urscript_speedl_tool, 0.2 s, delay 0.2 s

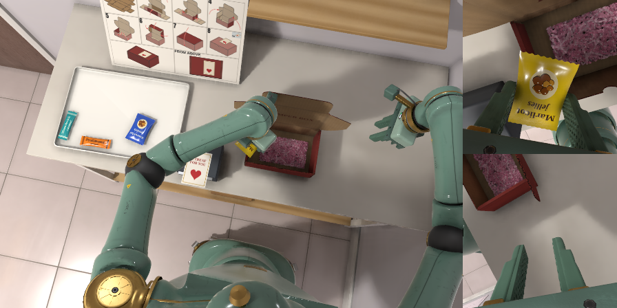R 366 911 260, -29 95 5, 44 8 90, 29. L 50 988 258, 0 100 1, 73 0 -69, 54. Base. Camera 1923, -1 98 22, 100 1 0

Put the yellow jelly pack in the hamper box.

speedl(in_tool([0.000, 0.000, 0.000, 0.00, 0.00, 0.00]), a=5) # right
rq_move(187) # right
speedl(in_tool([0.094, 0.203, 0.077, 0.02, 0.03, -1.02]), a=5) # left
rq_move(164) # left
set_base([0.000, 0.000, 0.00])
